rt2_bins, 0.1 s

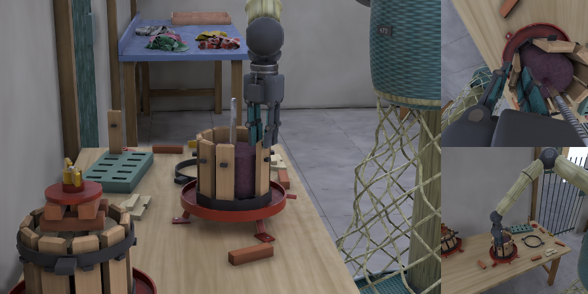R 691 183 946, 0 0 -100, 52 -85 0, 26. Base. Camera 1421 1436 1363, -42 -86 -29, -90 44 0

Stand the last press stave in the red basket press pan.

0 128 127 142 128 128 126 195 128 128 128
